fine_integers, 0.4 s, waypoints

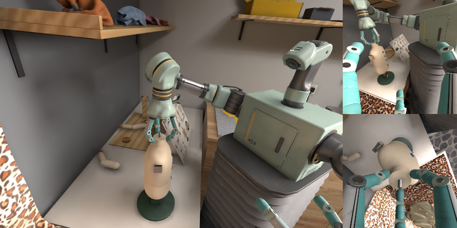R 438 -179 370, -1 -1 -100, 21 98 -1, 45, tips 0 -31 147, 27 15 147, -26 16 146. L 354 215 405, -28 -96 -7, -90 23 38, 142, tips 0 82 147, 71 -41 147, -71 -41 147. Base. Camera 670 281 731, -45 -76 -47, -88 47 8
43764,-17915,36996,-3336,-31160,204,4547,0,-3073,14674,2669,1545,14656,-2632,1569,14622,35371,21494,40467,12506,-11267,6877,14210,0,8200,14658,7107,-4103,14654,-7109,-4104,14653,0,0,0

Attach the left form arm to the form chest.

43261,-22725,39170,-2005,-31634,448,6841,0,-4228,14677,3652,2074,14664,-3614,2095,14630,35322,21567,40469,12513,-11278,6877,14210,0,8202,14656,7110,-4105,14652,-7111,-4104,14652,0,-7,0
